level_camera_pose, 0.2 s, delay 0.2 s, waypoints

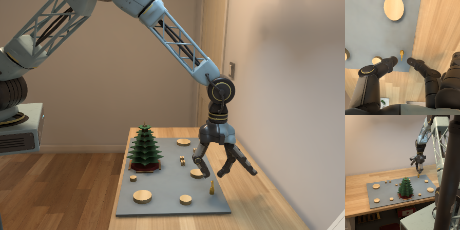R 148 435 818, 0 100 0, 100 0 10, 23, tips 0 -25 176, 30 123 158, 0 22 178, -30 123 159. Camera 529, 1 29 96, 100 -3 0
R537609455500600500600500510023t500500500i500500500m500500500r500500500

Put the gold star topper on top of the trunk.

R537619454500600500599500511014t500504500i500501500m500495500r500502499
